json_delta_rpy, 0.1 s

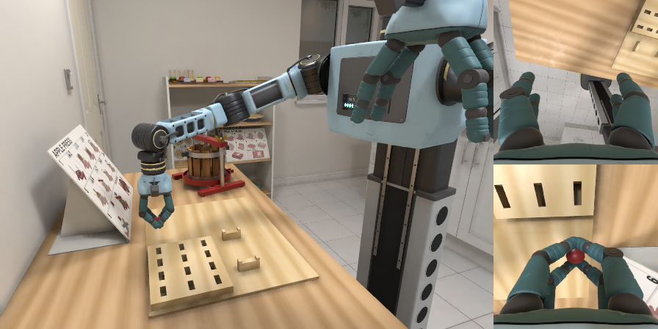R 578 -252 847, 1 0 -100, 97 -23 1, 0, tips 20 -2 129, 19 4 130, -19 6 131, -19 -5 131. L 410 292 1166, 0 0 -100, 0 -100 0, 112, tips 19 66 131, 19 -66 131, -19 -66 131, -19 66 131. Base. Camera 747 483 1212, -49 -82 -28, -86 51 0

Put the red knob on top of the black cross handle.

{"right": {"position": {"x": -14.1, "y": -17.3, "z": 18.2}, "rotation": {"roll": 0.1, "pitch": 0.1, "yaw": -1.4}}}
